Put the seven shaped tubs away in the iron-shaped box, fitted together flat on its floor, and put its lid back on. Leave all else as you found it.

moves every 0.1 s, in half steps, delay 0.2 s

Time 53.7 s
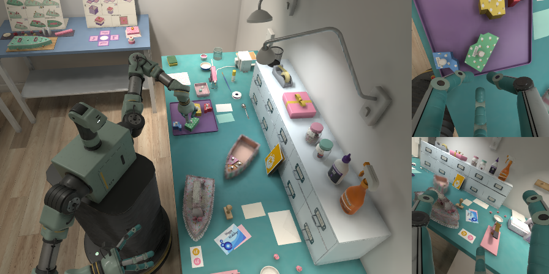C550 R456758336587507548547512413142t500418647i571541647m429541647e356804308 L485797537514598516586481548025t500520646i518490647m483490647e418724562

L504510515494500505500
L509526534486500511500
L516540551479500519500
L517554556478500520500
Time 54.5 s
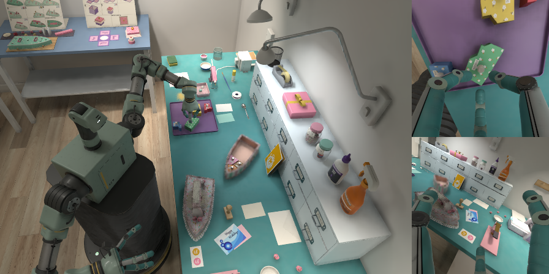C550 R456758336587507548547512413142t500418647i571541647m429541647e356804308 L488806546502600502587498549032t500524646i521488647m479488647e422727562

L497516500
hold
L497498500500500500500
hold
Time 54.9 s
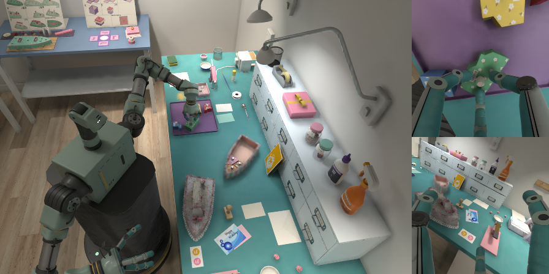C550 R456758336587507548547512413142t500418647i571541647m429541647e356804308 L488814548500600500587500549032t500524646i521488647m479488647e425729563

hold
Lt500492500i492505500m507504500
Lt500489500i490506500m510506500
Lt500495500i497502499m503502499
Lt500495498i492505496m507504497
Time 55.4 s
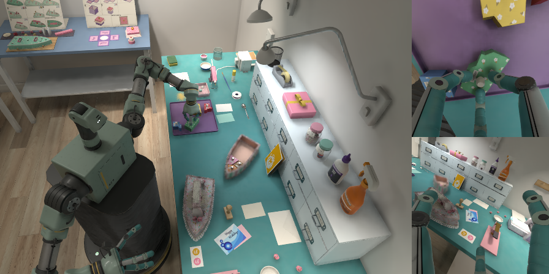C550 R456758336587507548547512413142t500418647i571541647m429541647e356804308 L488814548500600500587500549026t500521646i518489647m481489647e425729563

Lt500497500i497502499m503502500
Lt500496499i494504498m506503498
Lt500492496i489506494m511506494
Lt500487492i482510488m518510488
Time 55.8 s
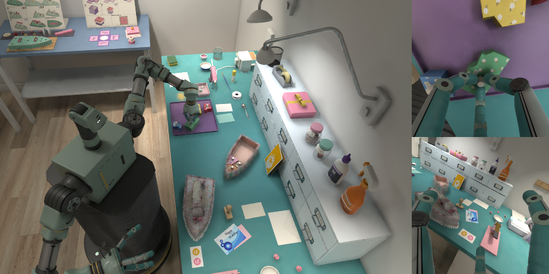C550 R456758336587507548547512413142t500418647i571541647m429541647e356804308 L488814548500600500587500549013t500515646i512493646m487493646e425729563

L499488498t500487493e496504501
L499468498i484509490m516509490
L505438496
L512406490
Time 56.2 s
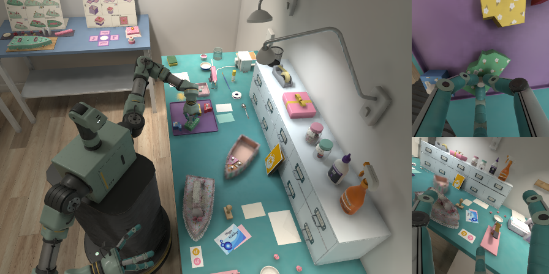C550 R456758336587507548547512413142t500418647i571541647m429541647e356804308 L488813548500600500587500549009t500513645i510494645m489493645e425729563

L537402470500502500500
L570420441500504500500e570494495
L600448417500506500500e616518491
L617468406500506500500e635536486
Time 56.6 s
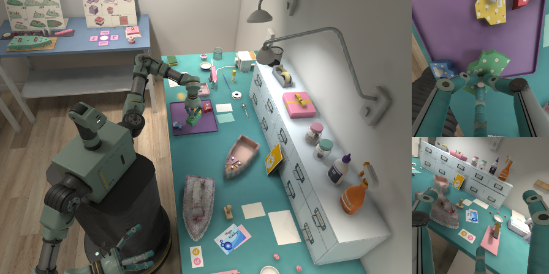C550 R456758336587507548547512413142t500418647i571541647m429541647e356804308 L492799545500600500587500548009t500513645i510494645m489493645e424725562

L620478403500506500500e645548475
L618484402499506498500e649566464
L618486402499506498500
L618490402499506498500
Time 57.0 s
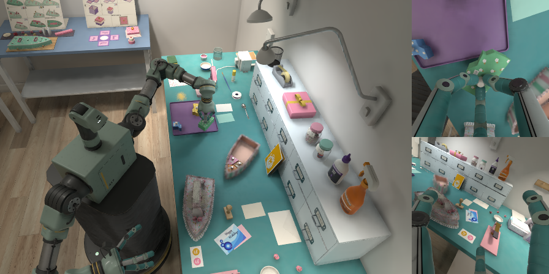C550 R457758336587507548547512413142t500418647i571541647m429541647e356804308 L512793530500600500589500545009t500513645i510494645m489493645e446729560

L618496402500506500500
L620502400500506500500
L620504400500506500500e632562390
L620506400500506500500e619522386
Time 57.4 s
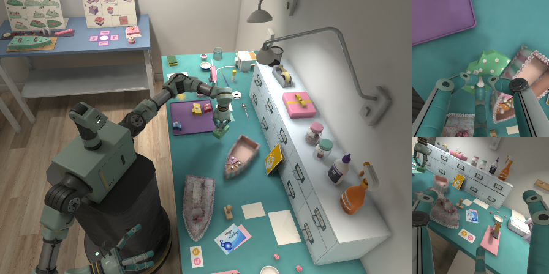C550 R456758336587507548547512413142t500418647i571541647m429541647e356804308 L533792513500600500591501542009t500513645i510494645m489493645e471744551

L614508405502506499500e604494387
L604510413502506496500e591484390
L587512430502504496500e570484405
L564514448
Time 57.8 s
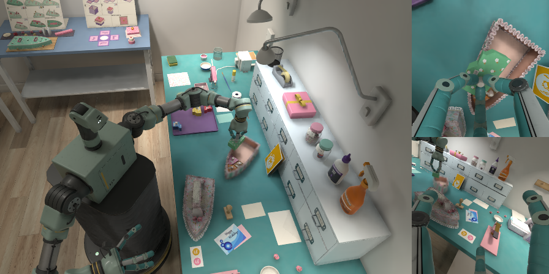C550 R457758336587507548547512413142t500418647i571541647m429541647e356804308 L554794496498600499592502538009t500513645i510494645m489493645e493752532

L540512470
Li483508490m516510490
hold
hold
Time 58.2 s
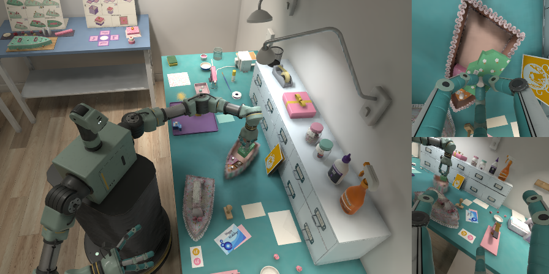C550 R456758336587507548547512413142t500418647i571541647m429541647e356804308 L565797488499600500593501537009t500513645i510494645m489493645e502750518

L497498500
hold
L496504501498500494500
L488512504490498485500
L485520507488496482500
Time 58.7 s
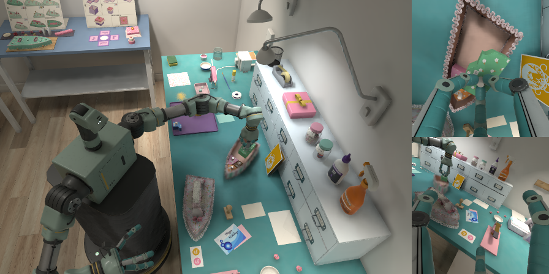C550 R456758336587507548547512413142t500418647i571541647m429541647e356804308 L566797488500600500593500537009t500513645i510494645m488494645e503750517

L488524507
L496526501
L503530497499500498500
L506534495
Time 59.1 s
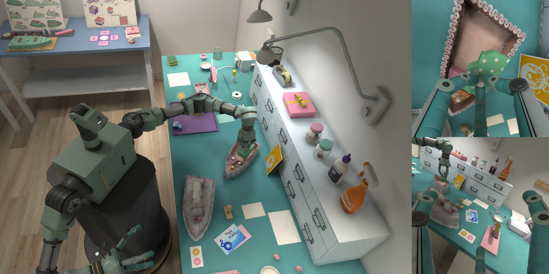C550 R456758336587507548548512413142t500418647i571541647m429541647e356804308 L564800488508600495592494539009t500513645i510494645m488494645e498754524

L505538496
L502538493
L500538487
L500532484
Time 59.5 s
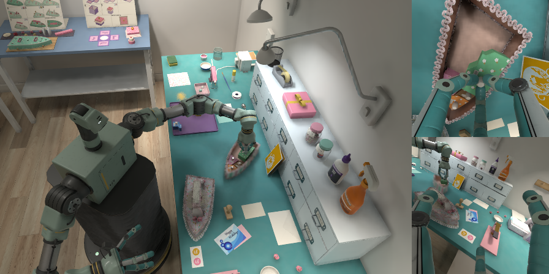C550 R457758336587507548547512413142t500418647i571541647m429541647e356804308 L566806488509599494592494539009t500513645i510494645m488494645e498757523

L501524489
L499512496
hold
hold
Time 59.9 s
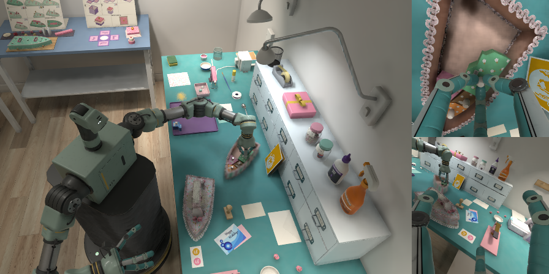C550 R456758336587507548547512413142t500418647i571541647m429541647e356804308 L566813486509599494592494539009t500513645i510494645m488494645e499760522

hold
Lt500494497i492504496m509505495
Lt500501500i499500500m501500500
Lt500502500i501499500m499499500
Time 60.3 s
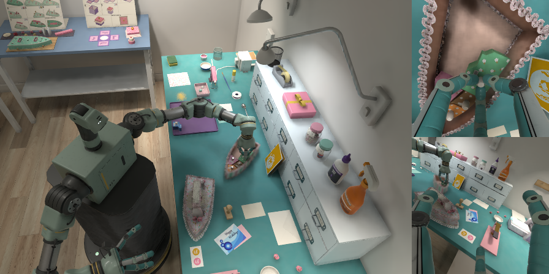C550 R456758336587507548547512413142t500418647i571541647m429541647e356804308 L566813485509599494592494539009t500513645i510494645m488494645e499761522

Lt500502500i502499500m498499500
Lt500502500i503498500m498499500
hold
Lm499499500
